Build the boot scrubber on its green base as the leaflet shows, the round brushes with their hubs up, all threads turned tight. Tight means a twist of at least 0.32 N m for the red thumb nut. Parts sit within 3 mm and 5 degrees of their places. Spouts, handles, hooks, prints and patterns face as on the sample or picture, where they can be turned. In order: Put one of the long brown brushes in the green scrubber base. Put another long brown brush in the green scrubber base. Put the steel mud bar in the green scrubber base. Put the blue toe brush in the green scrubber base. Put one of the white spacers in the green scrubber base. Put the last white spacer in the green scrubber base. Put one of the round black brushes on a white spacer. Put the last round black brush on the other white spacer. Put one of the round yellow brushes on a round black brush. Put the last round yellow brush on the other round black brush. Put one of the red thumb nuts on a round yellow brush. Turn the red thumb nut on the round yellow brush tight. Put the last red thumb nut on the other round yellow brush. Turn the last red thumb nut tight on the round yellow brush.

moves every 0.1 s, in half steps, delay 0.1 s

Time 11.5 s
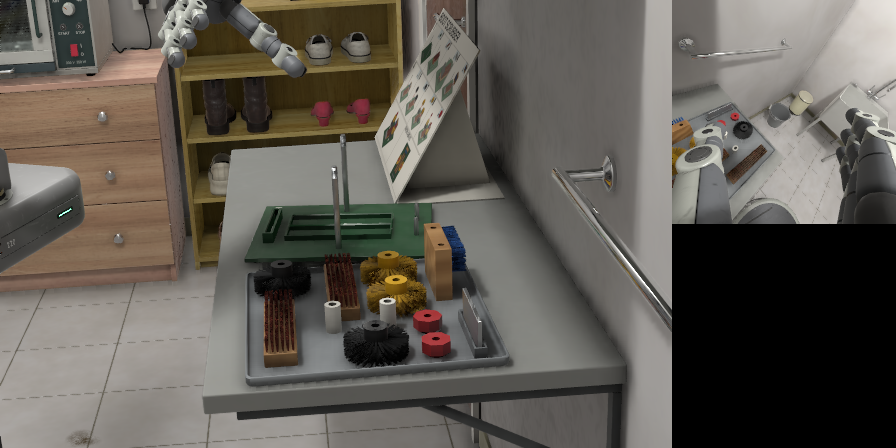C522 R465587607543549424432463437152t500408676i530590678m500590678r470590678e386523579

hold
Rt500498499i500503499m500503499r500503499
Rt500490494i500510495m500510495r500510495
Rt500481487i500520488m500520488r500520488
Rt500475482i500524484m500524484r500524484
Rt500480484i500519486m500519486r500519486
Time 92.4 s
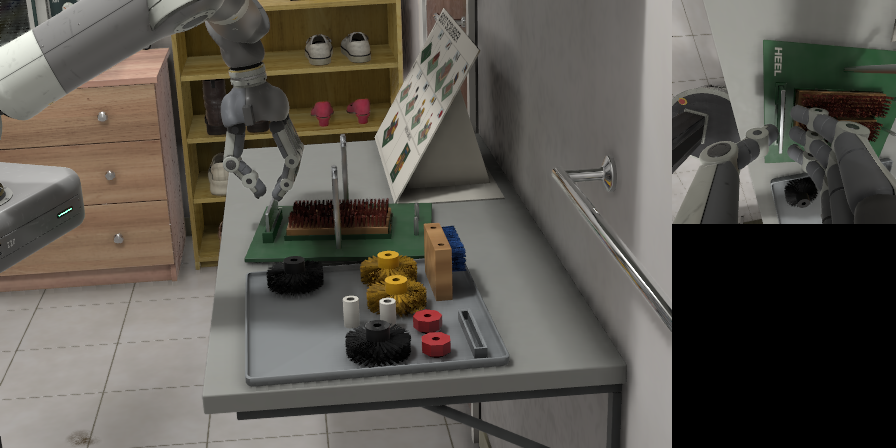C522 R463663696511599499599489492013t500480676i530517678m500517678r470517678e447565603

R500478500t500488500i500513500m500512500r500513500
R503458497t500480500i500520500m500520500r500520500
R507440494501498503500t500480500i500520500m500520500r500520500
R518424484501496503500e477470477
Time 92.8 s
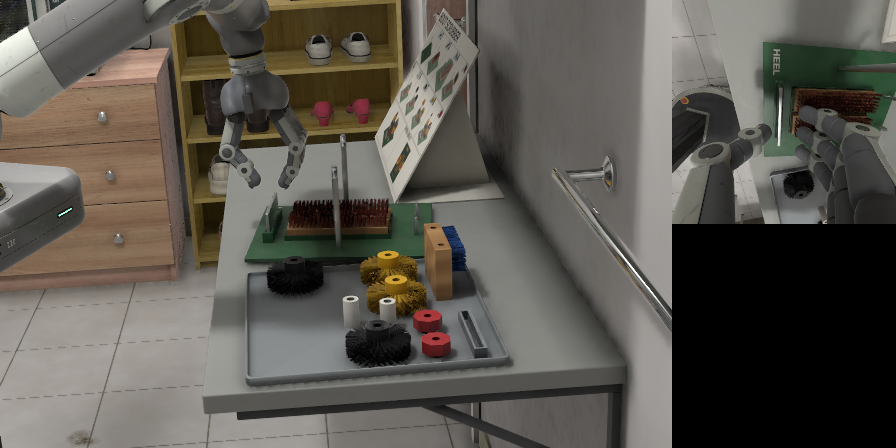C522 R464656696511599499599489492040t500467676i530532678m500531678r470531678e445562602

R531420470499494502500e476472470
R548430455499494502500e476476465
R560446443498496504500e479482463
R569464436498496504500t500499500e484492462
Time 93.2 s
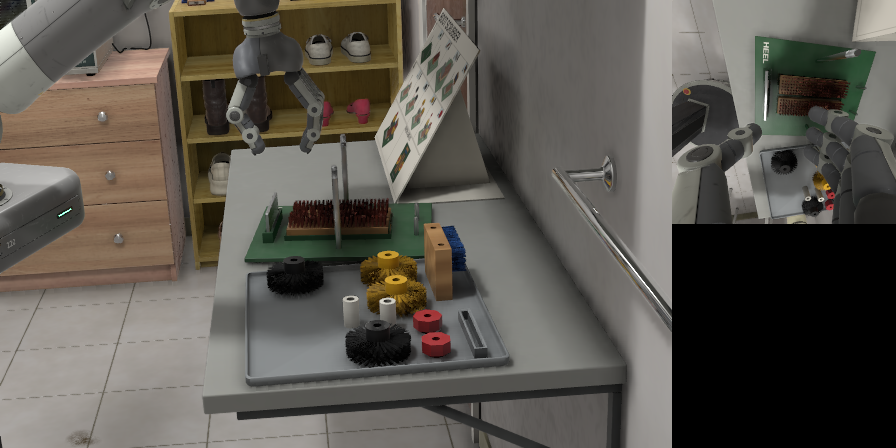C522 R472640688510600500599490496060t500457676i530541678m500541678r470541678e440556595

R573480432499496502500e489500465
R574494430499498502500e495508467
R576502431499498502500e498512471
R576510431499496502500e500514474
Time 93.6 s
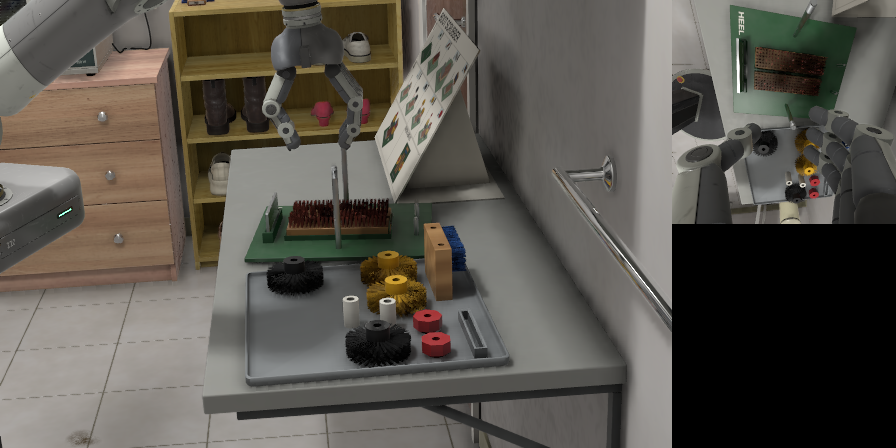C522 R489636673507600500600493499061t500457676i530541678m500541678r470541678e437556587

R574512430e503516477
R574512430500498500500e504518480
R574512430500498500500e506520485
R573514432e509522489
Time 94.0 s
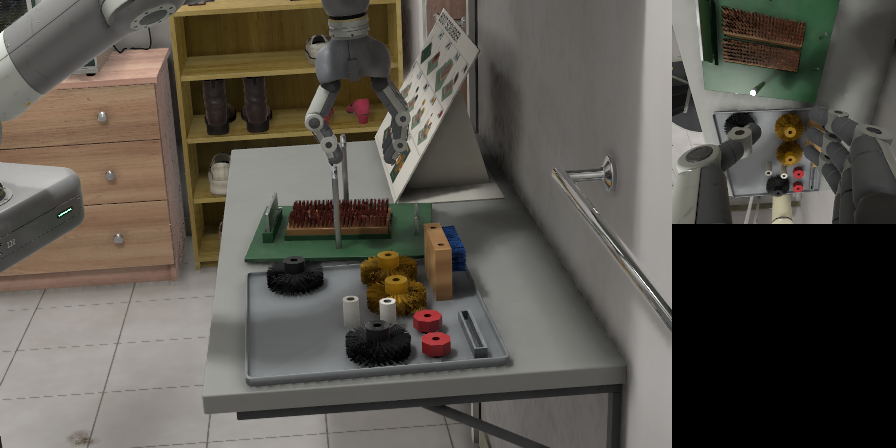C522 R506639657506600501600494501061t500457676i530541678m500541678r470541678e438560582

R573516434498498499500e511524494
R573522432500496500500e516528498
R573526434500496500500e517530501
R565534441500496500500e521534503
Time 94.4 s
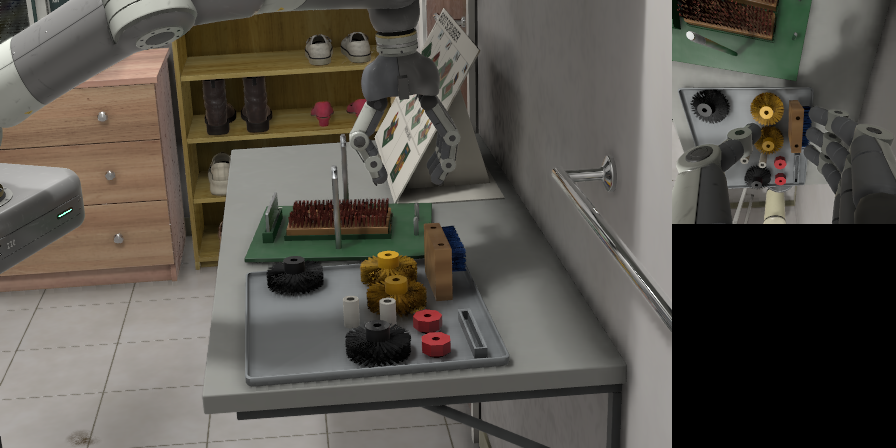C522 R522643642505600501600495503061t500457676i530541678m500541678r470541678e441565580

R555542450498496499500e520534504
R537550466498498499500e517534501
R517552486500498500500e512532497
R503540497500498500500e507522494
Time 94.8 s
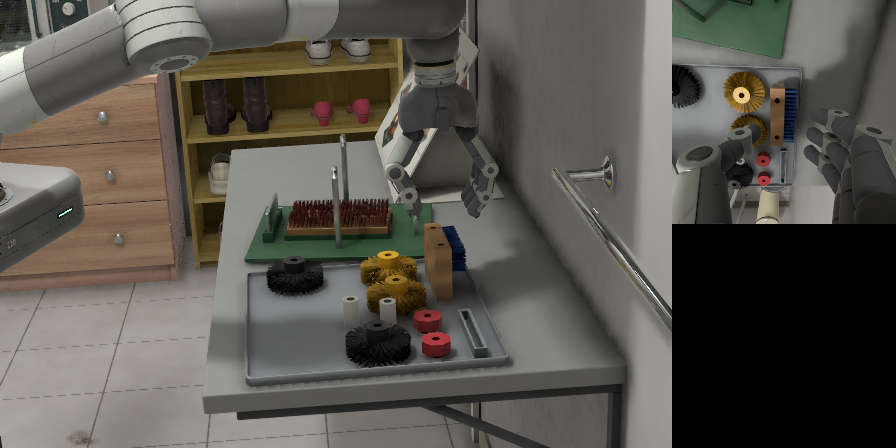C522 R532653633504600501600496506061t500457676i530541678m500541678r470541678e445573581

R498526499
R500512500
R500504500
hold
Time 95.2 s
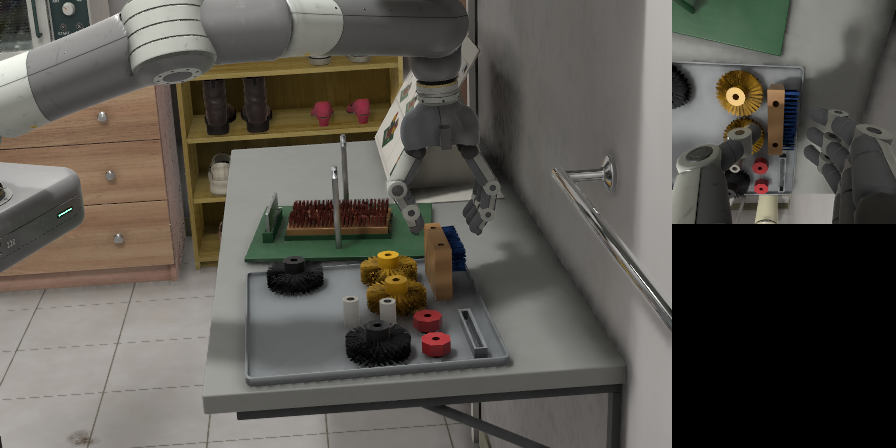C522 R533658633504600501600496507061t500457676i530541678m500541678r470541678e447577581

hold
R500506500
R500514500500498500500
R497522501
R497526501498498499500
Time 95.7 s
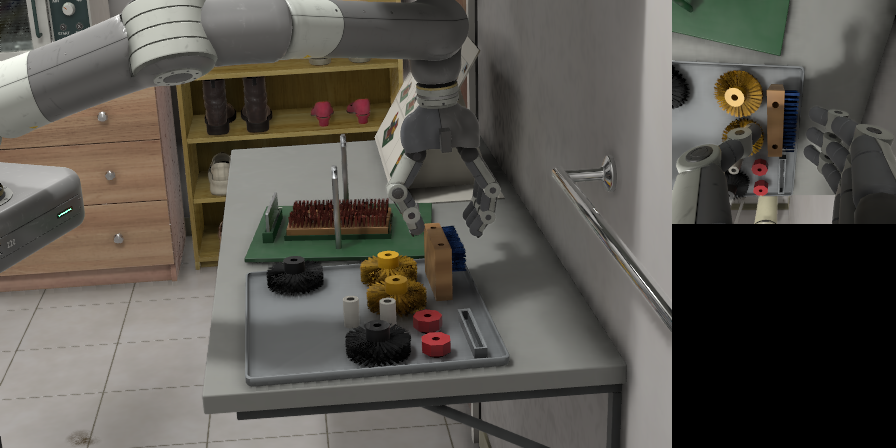C522 R533659633504600501600496507061t500457676i530541678m500541678r470541678e447577581

R498528499
R500526500
R500522500
R500516500
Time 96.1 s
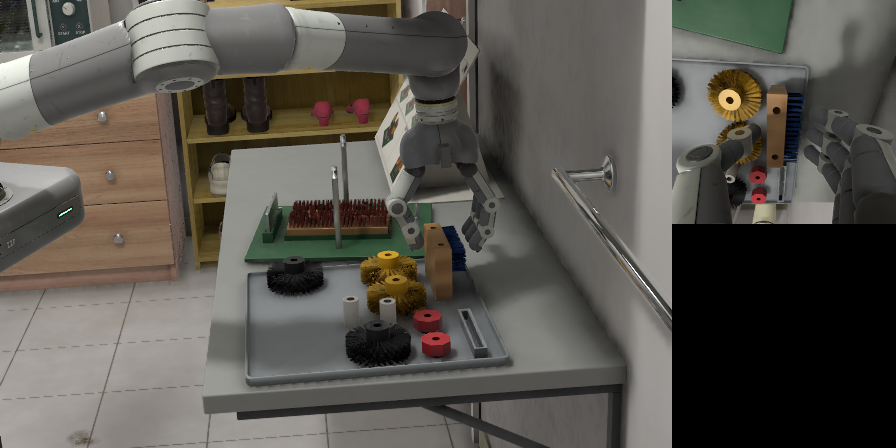C522 R532665633504600500600496508061t500457676i530541678m500541678r470541678e448580580

R500508500
hold
hold
Rt500504500i500496500m500495500r500496500
Rt500512500i500488500m500488500r500488500
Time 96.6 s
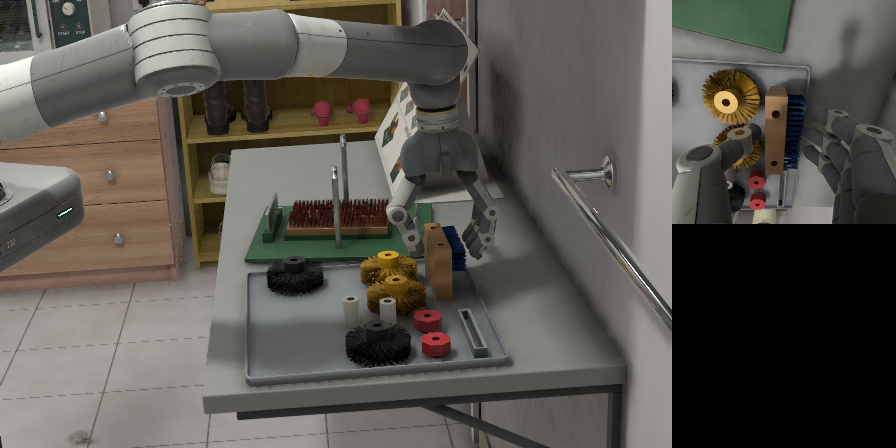C522 R532668633504600500600496508061t500457676i530541678m500541678r470541678e448581580

Rt500512500i500488500m500488500r500488500
Rt500503499i500498499m500498499r500498499
Rt500511497i500495499m500495499r500495499
Rt500521493i500490497m500489497r500490497
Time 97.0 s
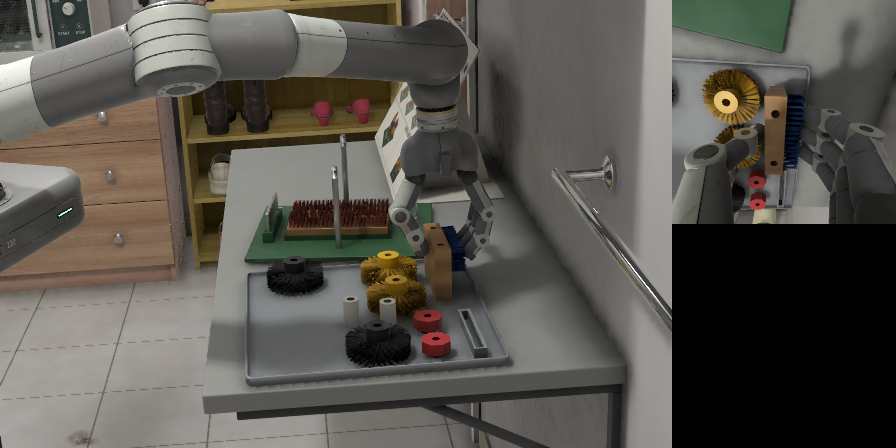C522 R532668633504600500600496508045t500464676i530533678m500533678r470533678e448581580

Rt500528490i500485496m500484496r500485496
hold
Rt500527490i500484496m500484496r500484496
R500490500
R500482500500496500500e497498497
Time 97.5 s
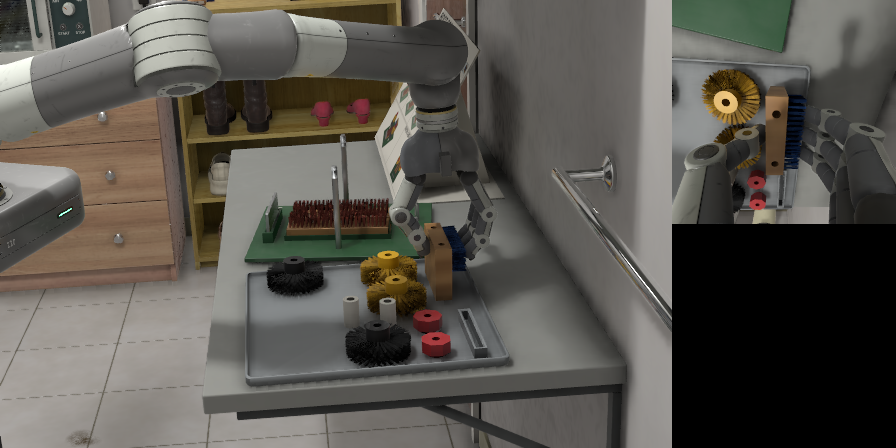C522 R532668633504600500600496508040t500468675i530531678m500531678r470531678e448581580

R500474500500488500500
R500472500500480500500
R499466502499472502500
R498462504499466502500
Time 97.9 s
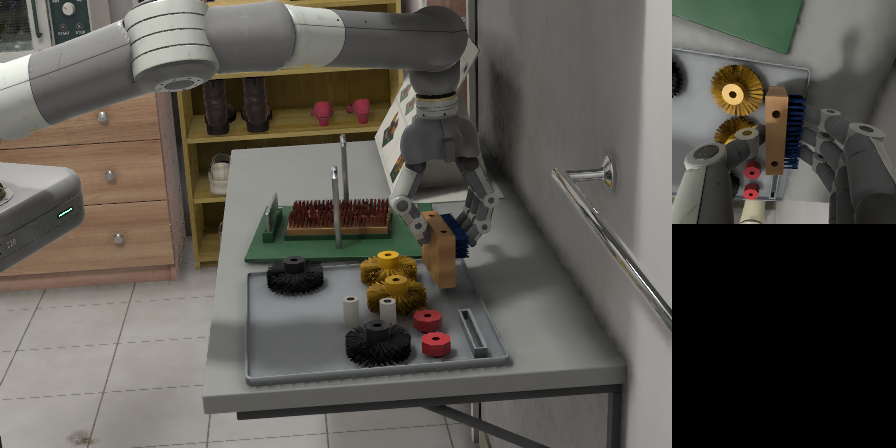C522 R532662633504600500598496520040t500467675i530531678m500531678r470531678e447579580

R500462504499464502500
R498464505497464501500
R499468508498464499500
R498468510500464500500e499492506
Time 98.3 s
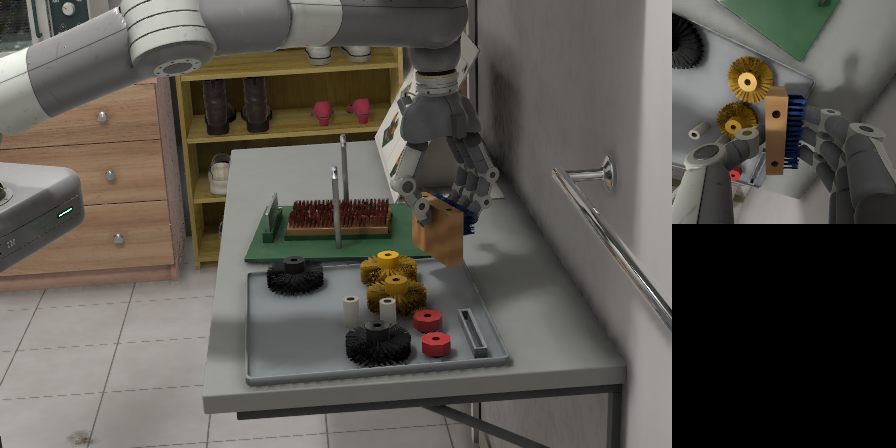C522 R532654634503600500589497546040t500468675i530531678m500531678r470531678e446575582

R497470512499464502500
R499474513499464502500
R497476516499464502500
R497476516499464502500
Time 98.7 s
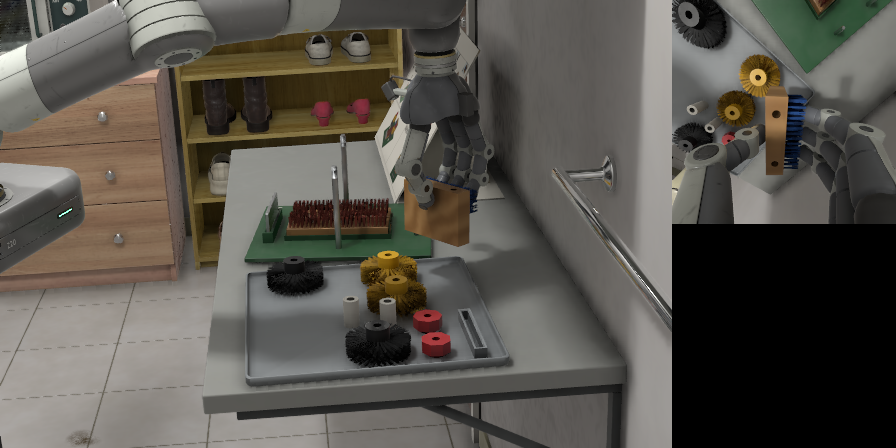C522 R532648637502600501572498569040t500468675i530531678m500531678r470531678e446572584

R497478516499464502500
R496482520500464500500
R495482522500464500500e503496512
R497484523499464502500e504502515
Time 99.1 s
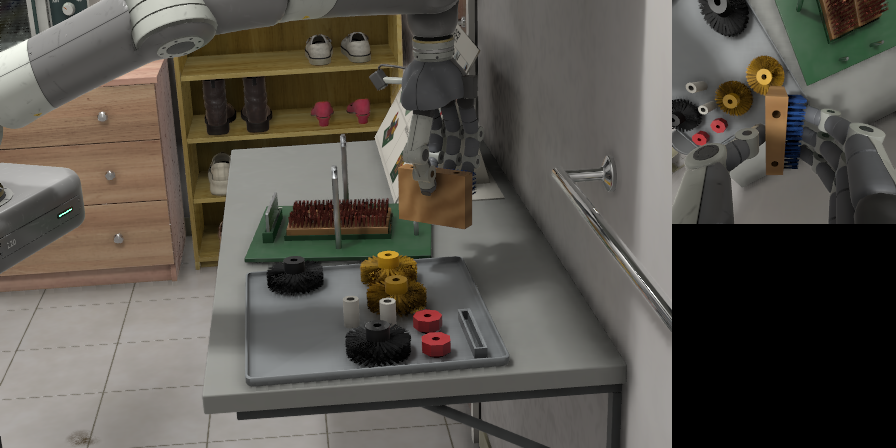C522 R531644641501600501550499587040t500468675i530531678m500531678r470531678e446570588

R496488524499464502500
R494490528500464500500
R493490530500464500500
R495490531499464502500
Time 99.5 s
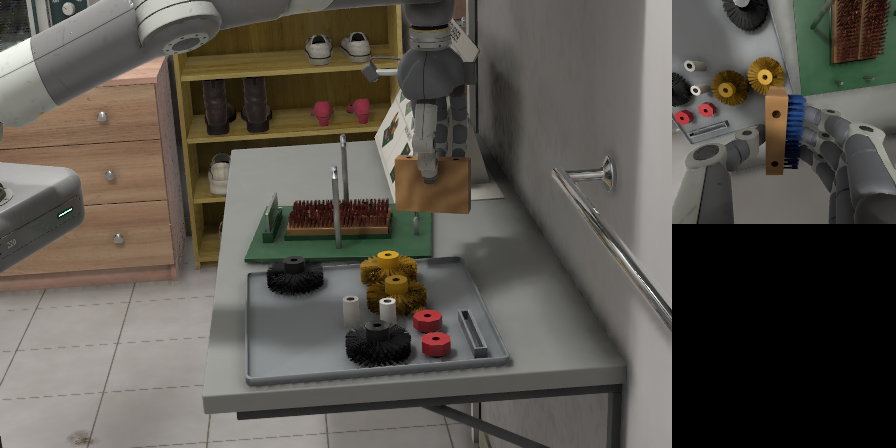C522 R530641647500600501524499597040t500468675i530531678m500531678r470531678e447570591

R496494533499464502500
R495498533500464500500
R491498535500464500500
R493500536500464500500e507508518
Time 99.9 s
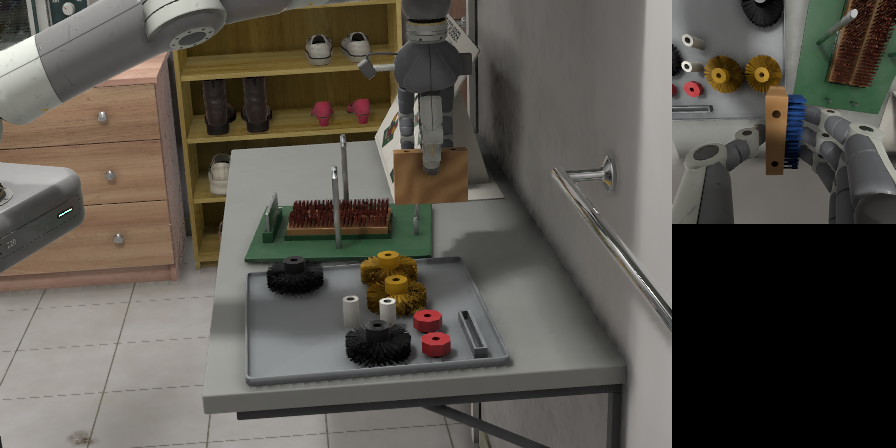C522 R529640654499600500496500600040t500468675i530531678m500531678r470531678e448569597

R493502541500464500500
R494506543500464500500
R491508551500464500500
R490510557502464501500
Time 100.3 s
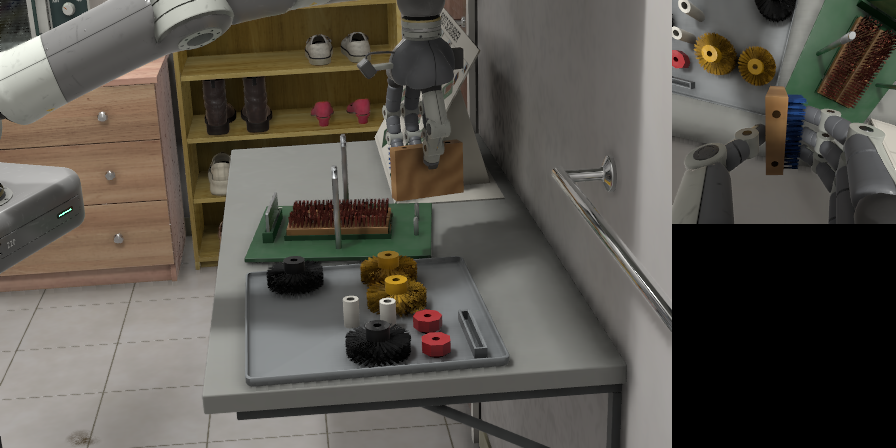C522 R527641664499600500468500595040t500468675i530531678m500531678r470531678e449570602

R491510555502464501500
R491512551500464500500
R491512546500464500500
R492512544500464500500e510516533
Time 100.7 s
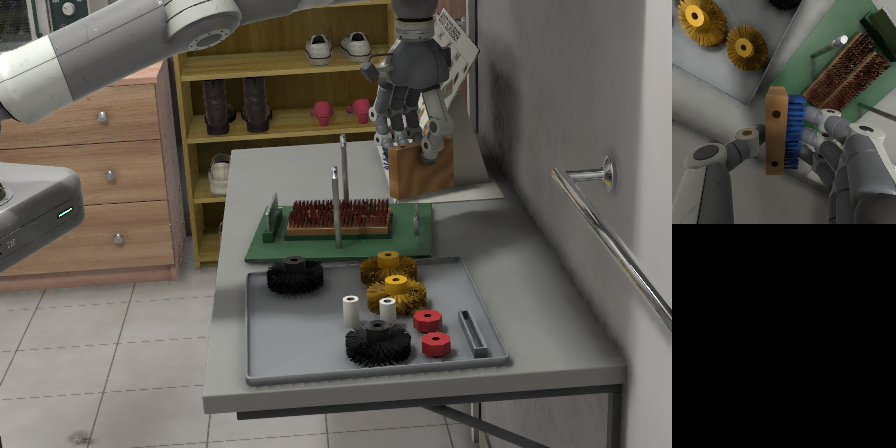C522 R525644676498600500442499582040t500468675i530531678m500531678r470531678e451572610

R494512539502464501500
R494514534502464501500
R495514531500464500500
R494514528500464500500
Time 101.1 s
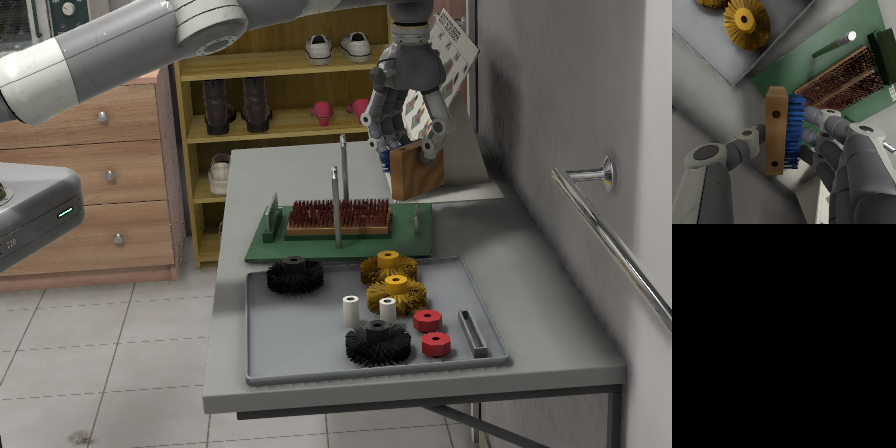C522 R523647684497600500422498562040t500468675i530531678m500531678r470531678e452576616

R496516524502464501500
R496516520502464501500
R497518516502464501500
R498518514502464501500e505518509
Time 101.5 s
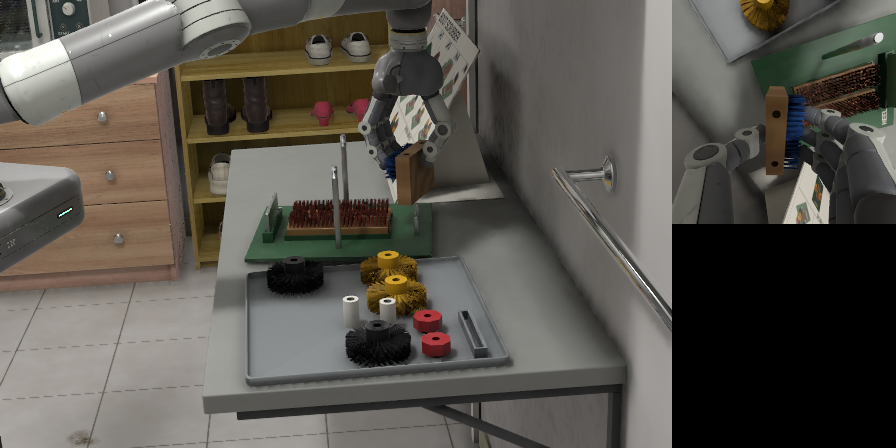C522 R522651689497600500408497538040t500468675i530531678m500531678r470531678e453578621

R498516510502466501500
R498516505502468501500
R499512502500476500500
R500510500500484500500
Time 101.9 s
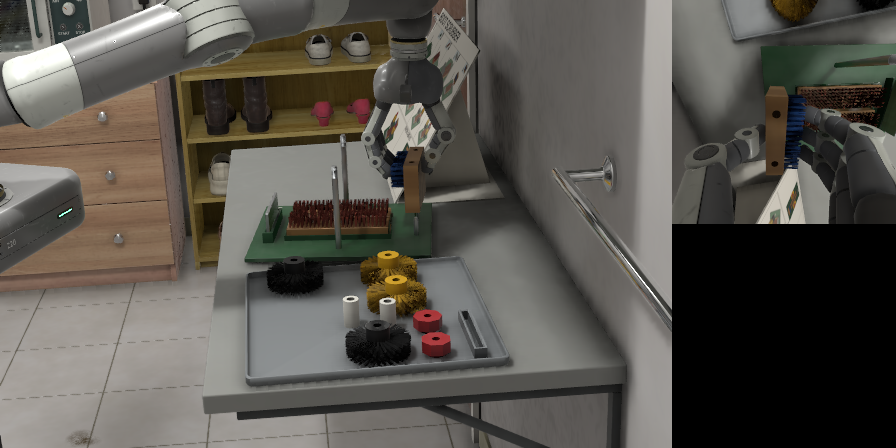C522 R522655691496600500401496513040t500468675i530531678m500531678r470531678e454581623

hold
Rt500526491
hold
hold
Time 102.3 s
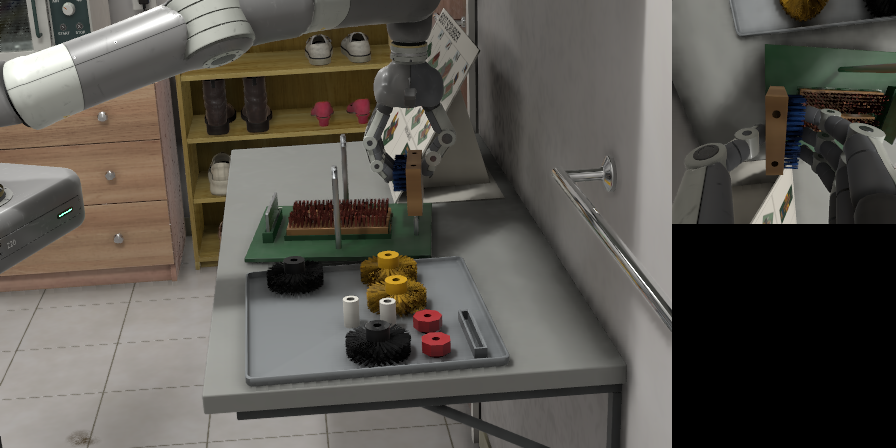C522 R522656691496600500400496508040t500467675i530531678m500531678r470531678e454581623

R500500500
R501502498502498501500
R501506498
R501508498
R500510500502500501500
R500510500
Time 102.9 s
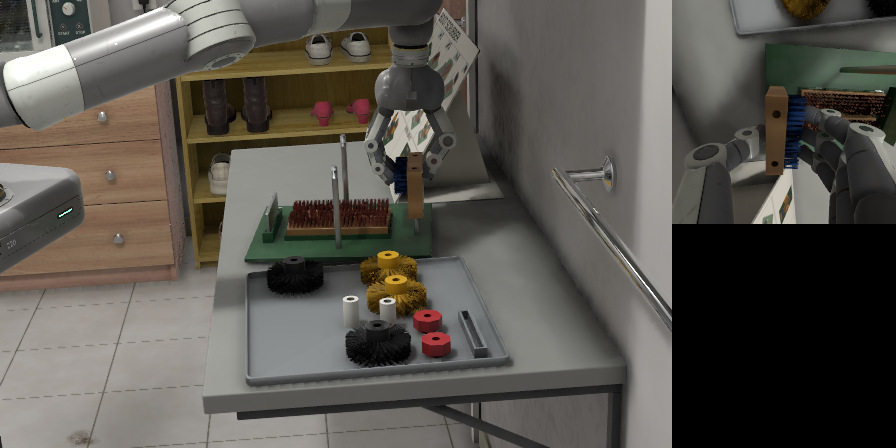C522 R522657691495600501400495508040t500467675i530531678m500531678r470531678e454582623

R500508500
R498508499
R498508499
hold
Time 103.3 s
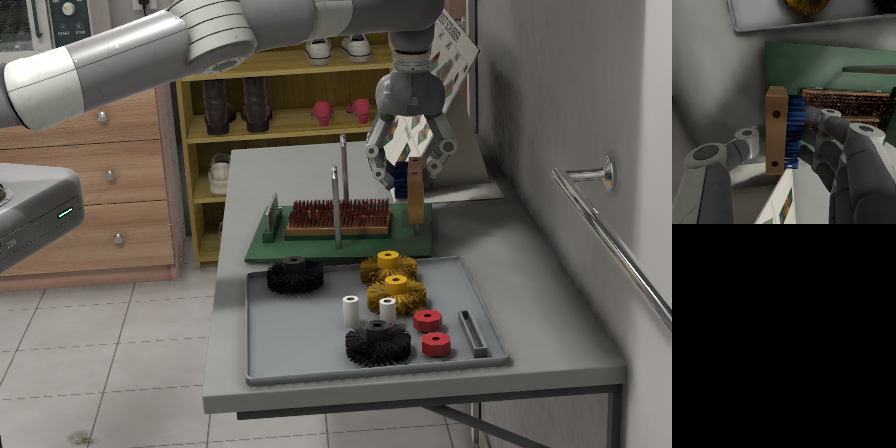C522 R522659691495600502400495508040t500467675i530531678m500531678r470531678e454583622

R500500500
hold
hold
R500504500
R499512502
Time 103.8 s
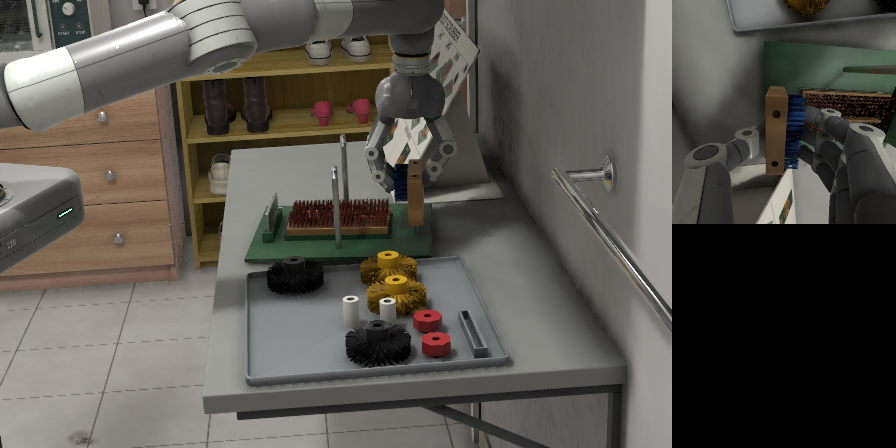C522 R522660691495600502400495508040t500467675i530531678m500531678r470531678e455584622

R499520502497500501500
R500522500
R500518500
R500512500
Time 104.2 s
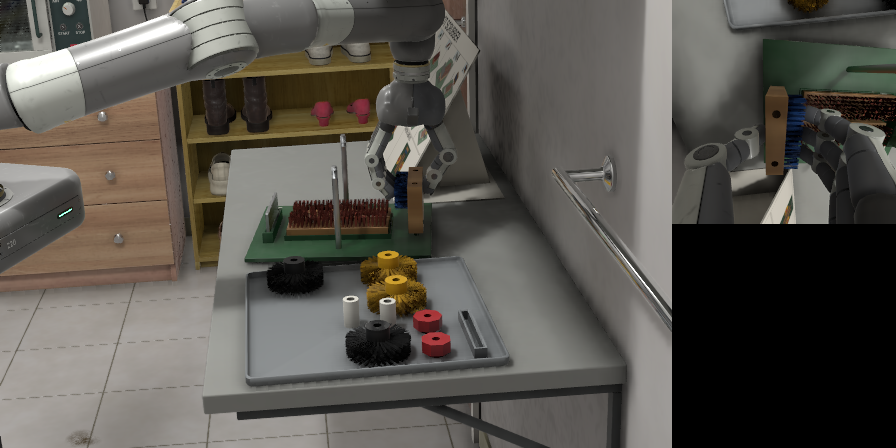C522 R522664691494600500400494508040t500467675i530531678m500531678r470531678e455586623

R500506500
hold
hold
Rt500514496i500494499m500488497r500494499
Rt500503504i500509503m500505504r500509503
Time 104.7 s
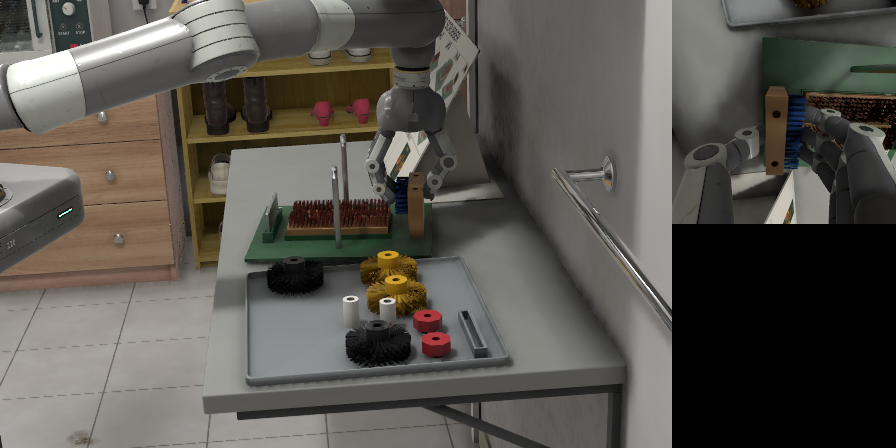C522 R523666691495600500400495508040t500467675i530531678m500531678r470531678e455587623

Rt500473508i500557500m500526505r500557500
Rt500447503i500576490m500550502r500576490
Rt500444497i500575476m500551497r500576476
Rt500461493r500544478
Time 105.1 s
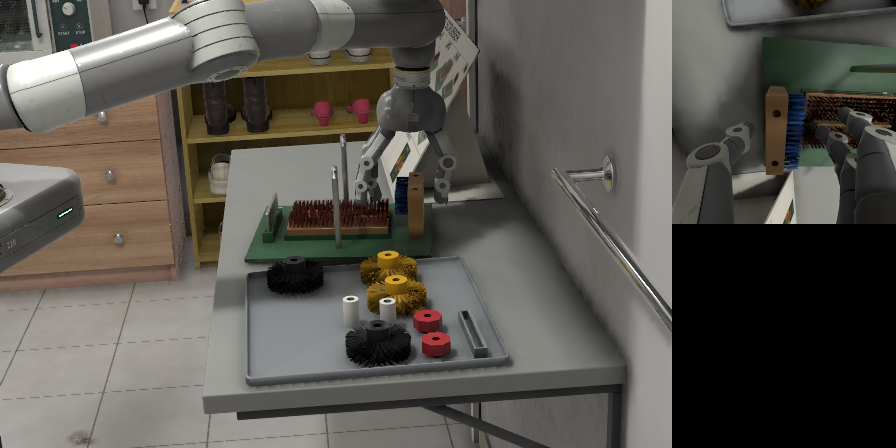C522 R523666692495600500400495508108t500435683i530593677m500567684r470592677e455587623

Ri500519487r500519487
Rt500493497i500509493m500505498r500507494
Rt500496498i500504497
R500494500t500506499m500493499
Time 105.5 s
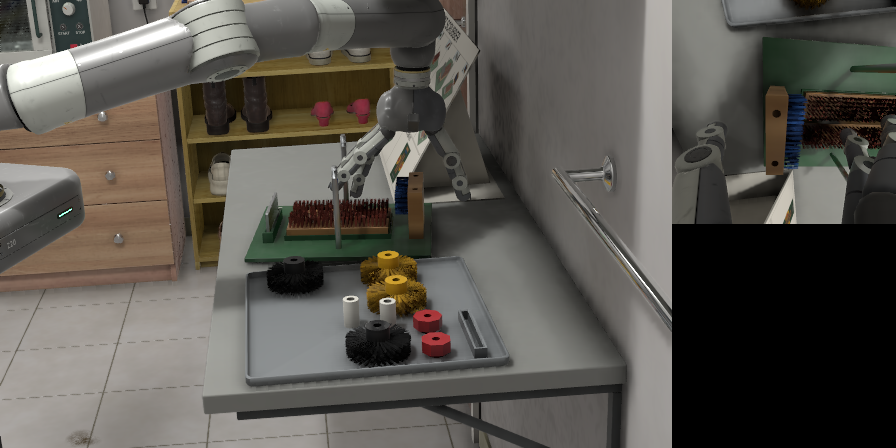C522 R523666691495600500400495508152t500409677i530623658m500590679r470623658e455587623

R500484500t500511499m500488499
R498466499t500511499m500489499e497490497
R498446499t500509499m500489499
R501436498500504500500t500508500m500488500
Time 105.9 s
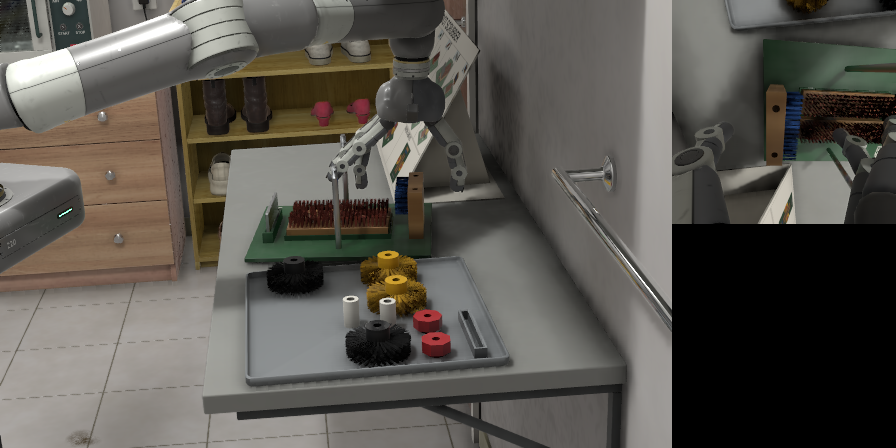C522 R522661691495600501400495508134t500420676i530624657m500578678r470624657e455585623

R500432500501508498500t500507500m500487500
R498446499499518497500t500507500m500487500
R499464497499528497500t500507500m500487500
R499476497499534497500t500507500m500487500
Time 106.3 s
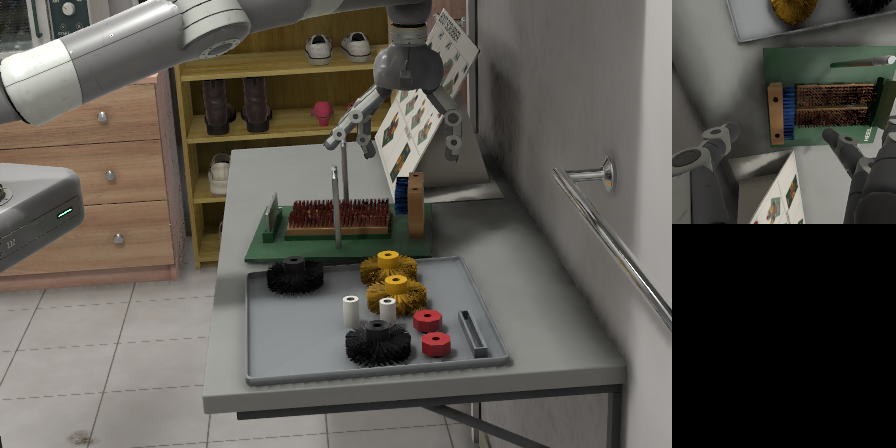C522 R522648691496600501402496518110t500428676i530624657m500562678r470624657e453578624

R498480495499536497500t500508499m500487500e497488488
R498480495500536496500t500509499m500488500e498490484
R496482494500536496500t500510500m500488500
R495484491500536496500t500510500m500488500
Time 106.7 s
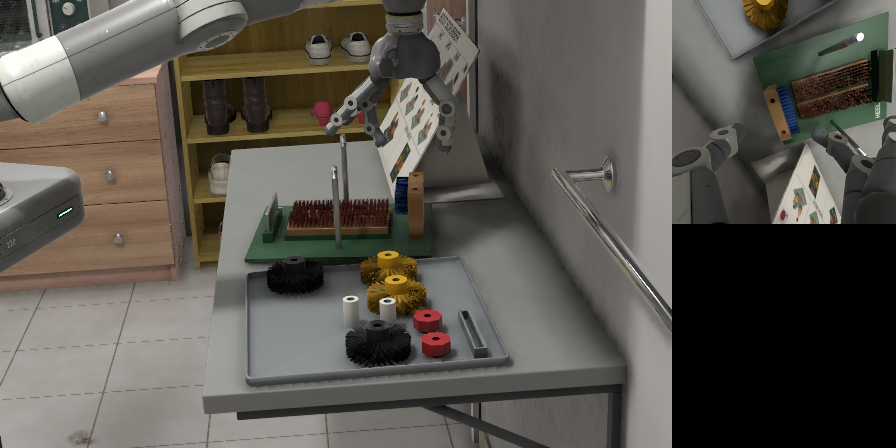C522 R522643690499600501410499544086t500437676i530624657m500547678r470624657e452575621

R496484489500536496500t500510500m500488500
R497486488500536496500t500510500m500488500
R497486488502536496500t500511500m500489500
R496488485502536496500t500512500m500495500e495492472
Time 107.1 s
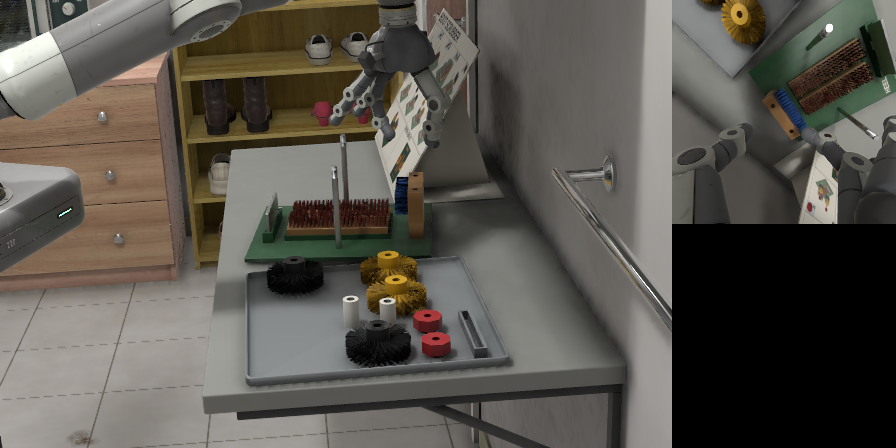C522 R521640688503600501427502568061t500448676i530624657m500532678r470624657e450571617

R495490482502534496500t500512500m500496500
R494492480502536496500t500512500
R493490482502536495500t500512500
R492492479502536495500t500508500
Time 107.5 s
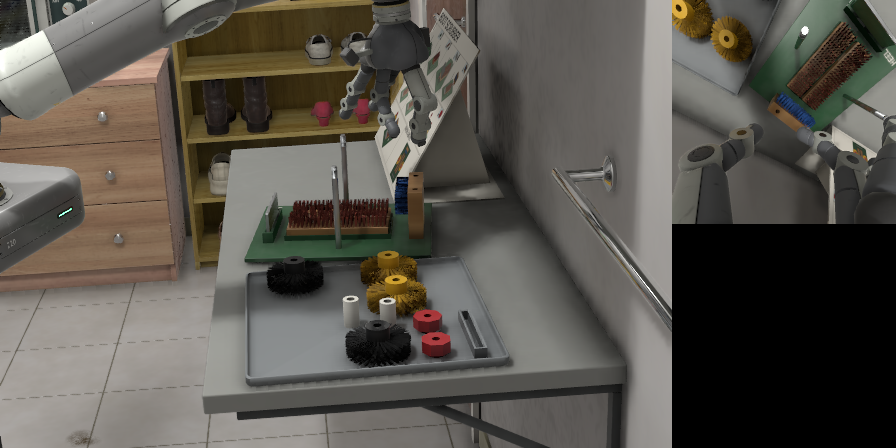C522 R520638684507600501449503586042t500461676i530624657m500527678r470624657e449569612

R493496477503536497500t500506498i500498502m500489497r500498502
R493496475503534497500t500503500i500501500m500500501r500501500
R492496474504534495500t500505499i500499501m500494498r500499501e492492464
R490496474504536495500t500513497i500495504m500485494r500496504e493496462
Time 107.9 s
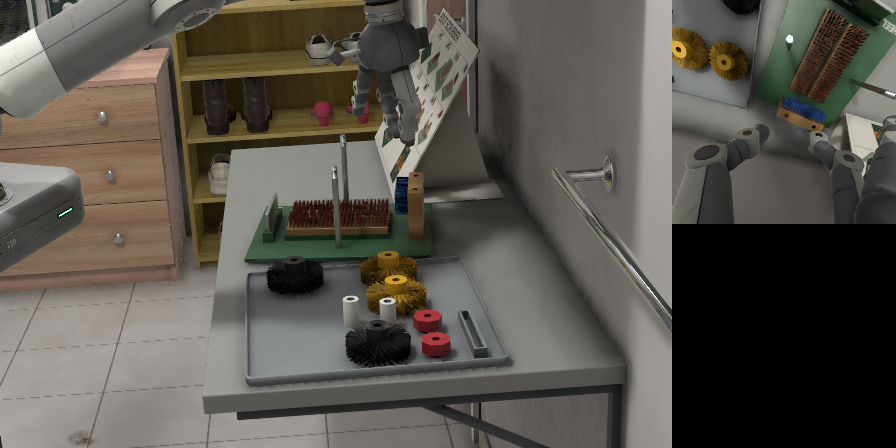C522 R519637679510599501474502597031t500468675i530625657m500523677r470625657e447565605

R491500470504536495500t500500501i500500499m500502500r500500499
R491502470506536496500t500499501i500505496m500509503r500503497
R489502469506536496500i500505496
R488500467505536498500i500505496
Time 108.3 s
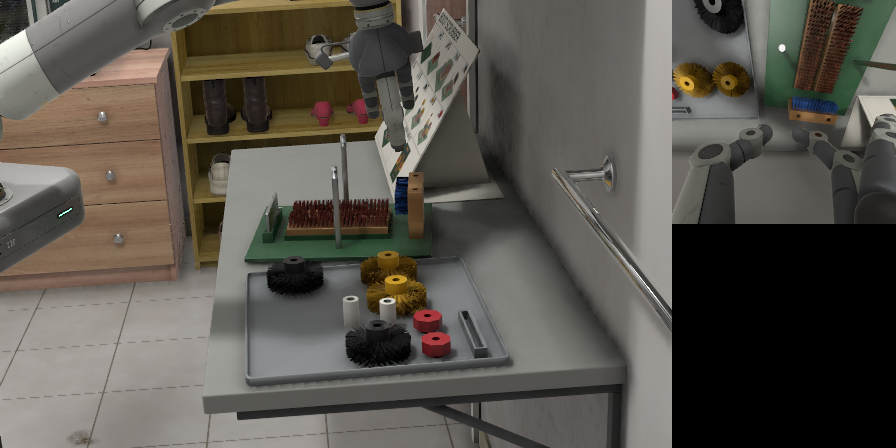C522 R517637673515599501502499600028t500472675i530620661m500523677r470624658e445563596

R489502465505536498500i500504496
R488506462506534496500i500503497
R486508461506534496500e486500457
R486508461506536496500i500504496
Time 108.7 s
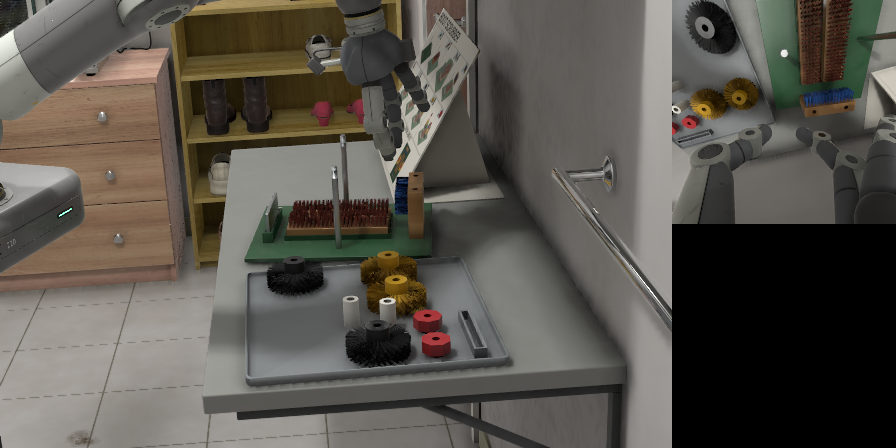C522 R514638665518598501529494595032t500471675i530622659m500526678r470625657e441561588

R489510460506536496500
R487510459506536496500
R487510459508534497500
R487510459509534495500e481502459
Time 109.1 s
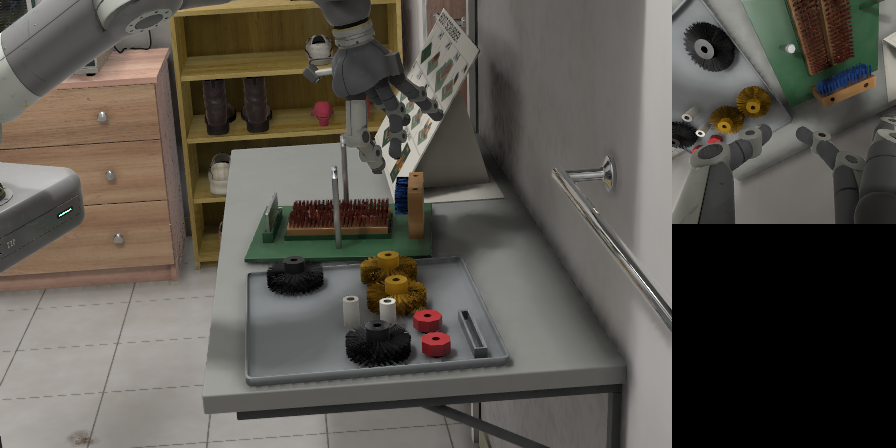C522 R512640656521598500554488583032t500471675i530622659m500527678r470625657e437560579

R488510462509536495500e482504462
R488508467508536497500e483502469
R490508467508534497500
R490510467509534495500
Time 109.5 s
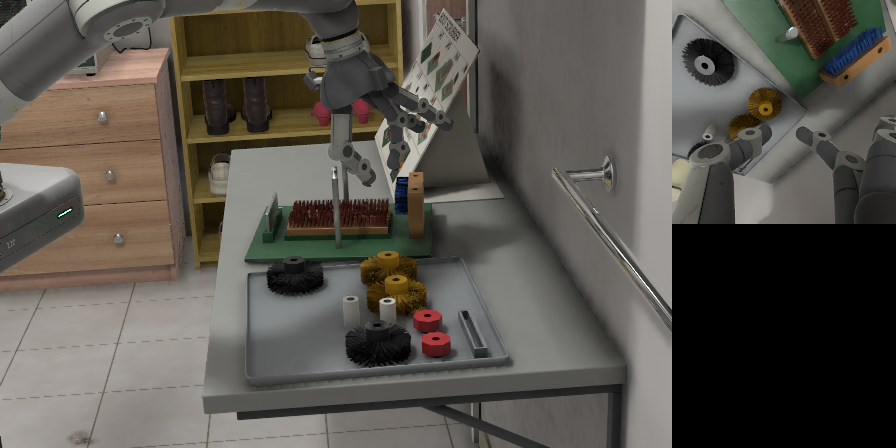C522 R509642648525597501574481564032t500471675i530622659m500527678r470625657e433561571

R488510467509534495500
R488510467510534498500
R489510465511534496500e480508465
R487512459511534496500e477510462
